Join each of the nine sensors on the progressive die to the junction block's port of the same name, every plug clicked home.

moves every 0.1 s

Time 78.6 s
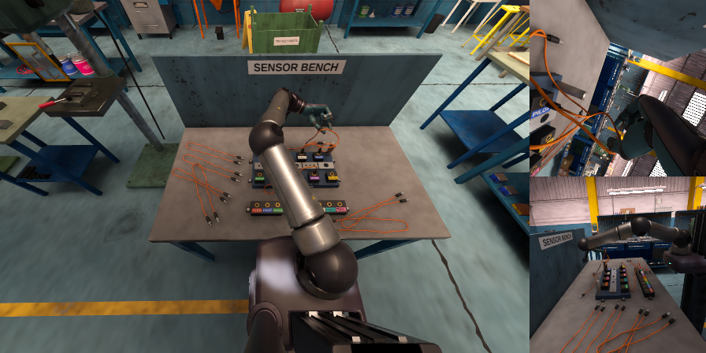C558 R570635395551538423583500555011t515529625i515565625m507544574r490540566l479539560e503589334 E500557

R499463499500495500500
R499475499
hold
hold
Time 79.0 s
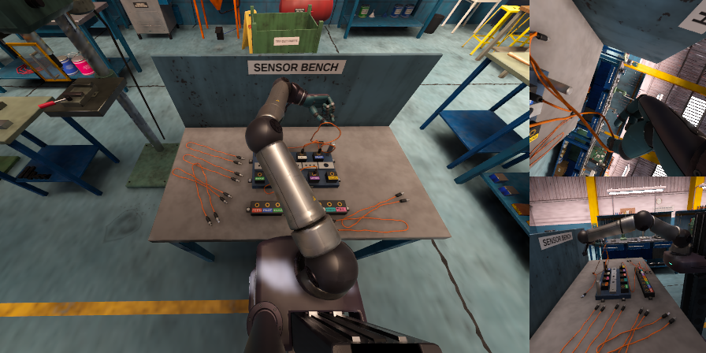C558 R569623395555538425581500559011t515529625i515565625m507544574r490540566l479539560e502583331 E500557

hold
hold
hold
hold
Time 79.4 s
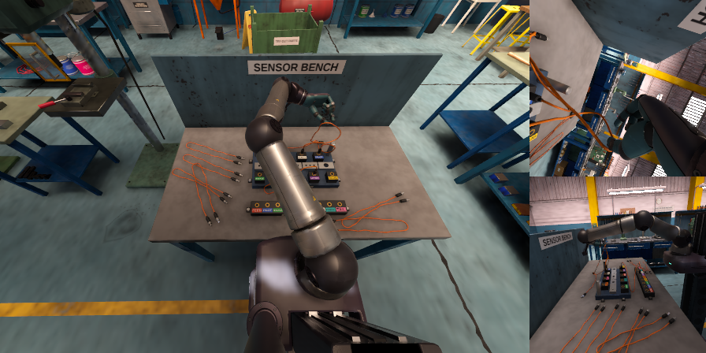C558 R569623395555537425580500559011t515529625i515565625m507544574r490540566l479539560e502583331 E500557

R498501503499498500500
R495502507499495499500
R490504513498492498500
R486505518498490498500
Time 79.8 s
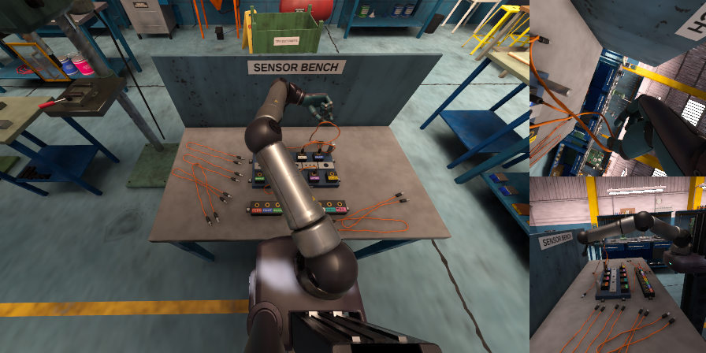C558 R568623397558536427579500562011t515529625i515565625m507544574r490540566l479539560e501584331 E500557

R481507524497487497500
R478508529497485497500
R473510534496482496500
R471511538496480495500
